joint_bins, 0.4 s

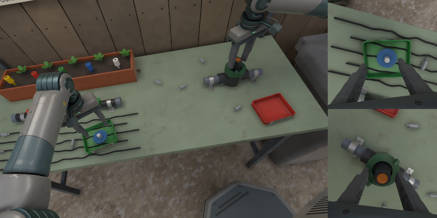R joints 83 38 -75 102 87 -101 62, 611 -202 129, 0 0 -100, 0 100 0, 60. L joints 86 52 -85 81 -93 92 -151, 675 418 87, 0 0 -100, 0 100 0, 70. Torso joints 662. Base. Camera 250 300 706, 49 -20 -85, -50 -86 -9

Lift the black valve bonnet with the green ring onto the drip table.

128 128 128 128 128 128 128 57 128 128 128 128 128 128 128 139 128 128 128 128
